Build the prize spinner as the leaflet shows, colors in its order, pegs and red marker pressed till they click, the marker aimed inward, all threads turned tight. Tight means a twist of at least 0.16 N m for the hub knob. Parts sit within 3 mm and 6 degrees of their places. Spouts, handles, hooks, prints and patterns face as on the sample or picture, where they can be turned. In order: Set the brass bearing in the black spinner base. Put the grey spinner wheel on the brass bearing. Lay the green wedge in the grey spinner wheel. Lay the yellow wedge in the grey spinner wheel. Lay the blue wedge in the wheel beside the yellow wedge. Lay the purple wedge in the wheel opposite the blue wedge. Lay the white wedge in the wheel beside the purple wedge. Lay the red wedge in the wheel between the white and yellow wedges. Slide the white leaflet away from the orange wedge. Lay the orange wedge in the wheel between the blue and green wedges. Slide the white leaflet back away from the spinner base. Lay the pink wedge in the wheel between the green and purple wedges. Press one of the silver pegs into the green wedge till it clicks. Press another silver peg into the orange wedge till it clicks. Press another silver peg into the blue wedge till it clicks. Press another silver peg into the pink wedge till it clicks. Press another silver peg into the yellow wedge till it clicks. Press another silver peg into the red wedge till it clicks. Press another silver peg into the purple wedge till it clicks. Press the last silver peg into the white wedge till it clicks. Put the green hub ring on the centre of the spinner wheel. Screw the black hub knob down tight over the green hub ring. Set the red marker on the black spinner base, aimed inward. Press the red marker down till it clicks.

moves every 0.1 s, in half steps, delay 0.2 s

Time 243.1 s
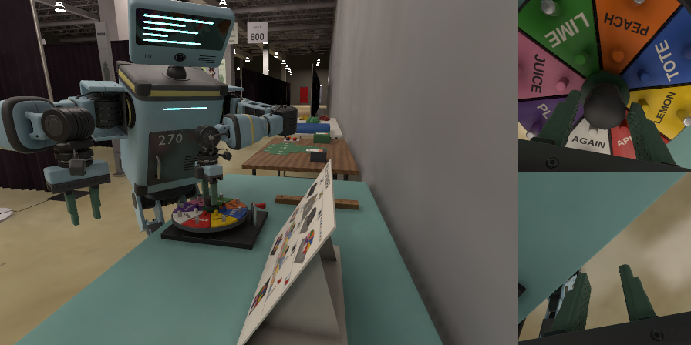C516 R400569399500600500433500426032e325516420 L457585471501600499574498432052e521523513

L500500500499388501500
L501502499500388500500e500514503
L500500500500388500500
L500500500500388500500
L500500500500386500500
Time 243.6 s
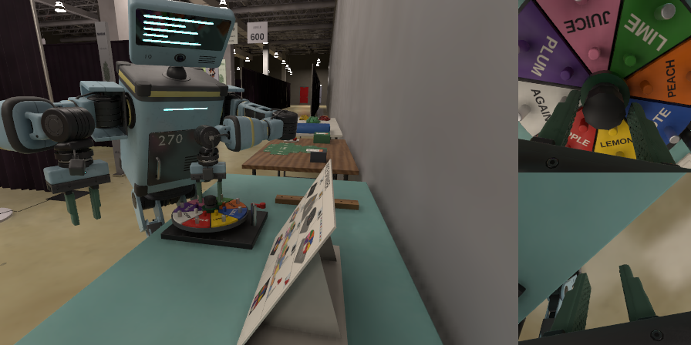C516 R400569399500600500433500426032e325516420 L457585471502600499595498530052e520527514

L500500500500388500500e497516503
L500500500500390500500
L500500500500400500500
L499500501500418500460e497514503
L499500501500450500460
